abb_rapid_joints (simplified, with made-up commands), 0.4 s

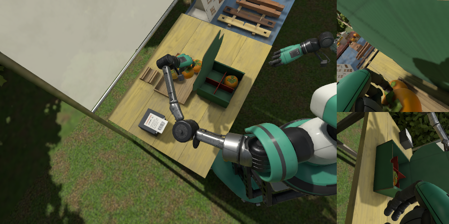R joints 44 54 -34 113 93 -68 -73, 478 -132 941, 42 17 -89, -24 97 7, 9, tips 15 35 124, 24 59 126, 6 59 126, -10 40 66, -21 39 59. L joints 60 52 -35 69 98 -83 -66, 577 329 938, 9 -8 -99, -33 94 -10, 46, tips 15 -4 125, 15 -86 126, 6 -45 63, -10 -41 56, -22 -42 51. Torso joints 241. Base. Camera 46 488 1809, 34 1 -94, -25 -96 -10
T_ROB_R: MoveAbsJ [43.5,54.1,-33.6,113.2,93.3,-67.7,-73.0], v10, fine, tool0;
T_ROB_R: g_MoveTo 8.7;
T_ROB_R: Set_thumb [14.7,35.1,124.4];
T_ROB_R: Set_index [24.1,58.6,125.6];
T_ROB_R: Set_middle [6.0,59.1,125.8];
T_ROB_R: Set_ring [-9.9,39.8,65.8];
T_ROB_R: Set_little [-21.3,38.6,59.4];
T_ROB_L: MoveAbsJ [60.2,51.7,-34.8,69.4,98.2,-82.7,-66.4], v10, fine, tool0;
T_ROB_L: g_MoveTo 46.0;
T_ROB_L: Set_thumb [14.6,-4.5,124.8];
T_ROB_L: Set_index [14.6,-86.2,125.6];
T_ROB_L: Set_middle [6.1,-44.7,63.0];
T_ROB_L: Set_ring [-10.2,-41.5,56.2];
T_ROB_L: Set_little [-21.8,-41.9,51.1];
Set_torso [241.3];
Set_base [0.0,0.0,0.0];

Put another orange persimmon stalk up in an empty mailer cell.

T_ROB_R: MoveAbsJ [43.8,54.2,-33.0,112.4,94.1,-68.0,-72.2], v20, fine, tool0;
T_ROB_R: g_MoveTo 8.6;
T_ROB_R: Set_thumb [14.6,35.9,123.9];
T_ROB_R: Set_index [24.0,58.6,125.6];
T_ROB_R: Set_ring [-9.9,39.7,66.2];
T_ROB_R: Set_little [-21.0,38.6,59.4];
T_ROB_L: MoveAbsJ [60.6,51.8,-34.4,70.3,98.2,-82.7,-65.7], v20, fine, tool0;
T_ROB_L: g_MoveTo 30.7;
T_ROB_L: Set_thumb [15.0,-21.3,124.7];
T_ROB_L: Set_index [15.7,-70.6,124.7];
T_ROB_L: Set_middle [6.1,-44.8,63.0];
T_ROB_L: Set_ring [-10.3,-42.6,55.6];
T_ROB_L: Set_little [-21.4,-42.0,50.9];
